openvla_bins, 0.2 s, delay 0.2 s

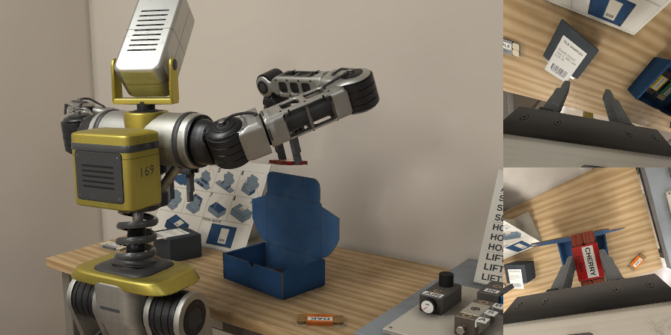R 100 -25 1755, 24 90 36, 68 11 -73, 45. L -211 86 1989, 3 99 17, 83 7 -56, 62. Base. Camera 617, -2 -99 -17

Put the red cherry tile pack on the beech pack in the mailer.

128 164 134 128 130 129 97 128 128 128 128 128 128 144 128 128 128
